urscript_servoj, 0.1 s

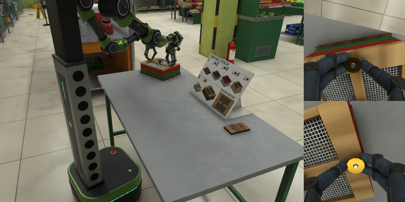R joints -20 51 34 39 -71 105, 699 73 113, 0 0 -100, -5 -100 0, 20, tips 0 -19 144, 12 18 146, -12 18 145. L joints 10 23 82 12 -66 162, 667 302 111, 0 0 -100, 99 -13 0, 18, tips 0 18 143, 12 -18 145, -12 -18 145. Torso joints 695. Base. Camera -498 -1351 746, 51 72 -46, 81 -58 -1
servoj([-0.3481, 0.8828, 0.5941, 0.6756, -1.2421, 1.8247]) # right
rq_move(215) # right
set_thumb([0.000, -0.019, 0.144]) # right
set_index([0.012, 0.018, 0.146]) # right
set_middle([-0.012, 0.018, 0.145]) # right
servoj([0.1712, 0.3988, 1.4297, 0.2090, -1.1594, 2.8197]) # left
rq_move(218) # left
set_thumb([0.000, 0.018, 0.143]) # left
set_index([0.012, -0.018, 0.145]) # left
set_middle([-0.012, -0.018, 0.145]) # left
set_torso([0.695])
set_base([0.000, 0.000, 0.0000])

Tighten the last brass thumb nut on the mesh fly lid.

servoj([-0.3480, 0.8712, 0.6173, 0.6738, -1.2453, 1.8331]) # right
rq_move(245) # right
set_thumb([0.000, 0.005, 0.133]) # right
set_index([0.012, -0.001, 0.138]) # right
set_middle([-0.012, 0.001, 0.139]) # right
servoj([0.1714, 0.3970, 1.4332, 0.2089, -1.1597, 2.8193]) # left
rq_move(248) # left
set_thumb([0.000, -0.003, 0.133]) # left
set_index([0.012, -0.002, 0.139]) # left
set_middle([-0.012, -0.002, 0.139]) # left
set_base([0.000, 0.000, -0.0004])
